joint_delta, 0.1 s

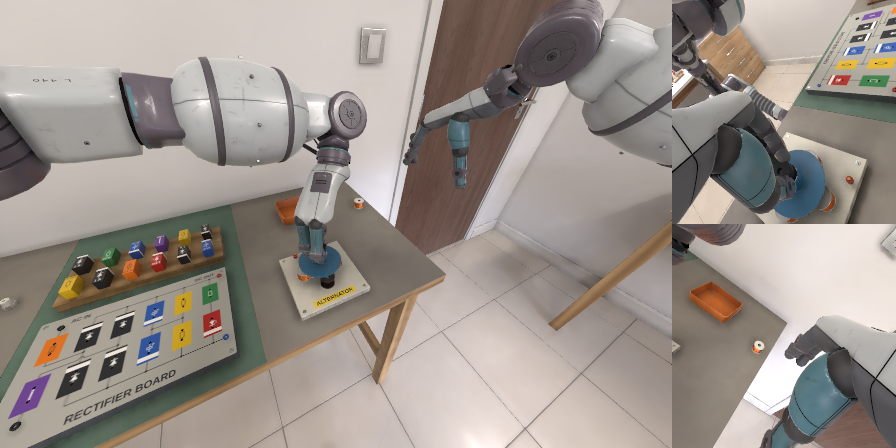R joints 121 85 -64 123 84 -76 29, 628 -403 209, 0 0 -100, 98 18 0, 119, tips 21 -14 152, 30 130 154, 6 130 154. L joints 139 7 -101 89 131 -106 -130, 595 -110 95, 1 1 -100, 85 -52 0, 19, tips 19 -37 152, 26 -77 153, 5 -77 152. Torso joints 290. Base. Head -20 39. Camera 257 -30 431, 73 -27 -63, -35 -94 0

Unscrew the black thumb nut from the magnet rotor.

R498501500501499501501500t500500500i500500500m500500500 L498524496504541559600484t510452476i503529488m501513495 T501 B500500500
